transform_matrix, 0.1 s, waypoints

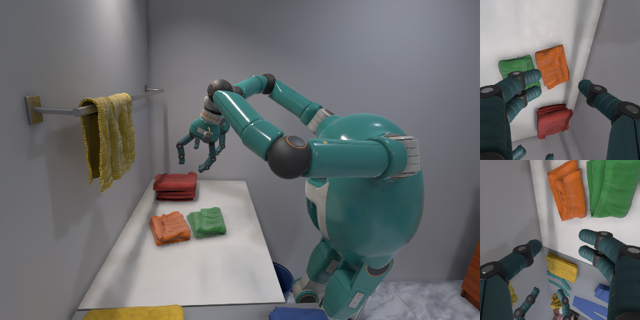R 534 -116 1097, 45 25 -86, -88 -5 -47, 45, tips 0 -32 145, 12 31 146, -12 31 147. L 568 64 1100, 33 -10 -94, 94 6 32, 45, tips 0 31 145, 12 -30 147, -12 -31 146. Base. Camera 518 855 1356, -12 -95 -29, -99 10 6
right matrix: 0.159 -0.879 0.449 0.534 -0.967 -0.047 0.250 -0.116 -0.199 -0.474 -0.858 1.097; gripper: 0.045; thumb: 0.000 -0.032 0.145; index: 0.012 0.031 0.146; middle: -0.012 0.031 0.147
left matrix: -0.027 0.944 0.329 0.568 0.993 0.064 -0.103 0.064 -0.119 0.323 -0.939 1.100; gripper: 0.045; thumb: 0.000 0.031 0.145; index: 0.012 -0.030 0.147; middle: -0.012 -0.031 0.146
base: 0.000 0.000 0.000

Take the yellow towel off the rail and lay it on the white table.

right matrix: 0.164 -0.883 0.440 0.550 -0.968 -0.058 0.245 -0.099 -0.191 -0.466 -0.864 1.160; gripper: 0.046; middle: -0.012 0.031 0.146
left matrix: 0.019 0.914 0.406 0.580 0.995 0.023 -0.098 0.090 -0.099 0.405 -0.909 1.164; gripper: 0.046; thumb: 0.000 0.032 0.145; index: 0.012 -0.031 0.147; middle: -0.012 -0.031 0.147
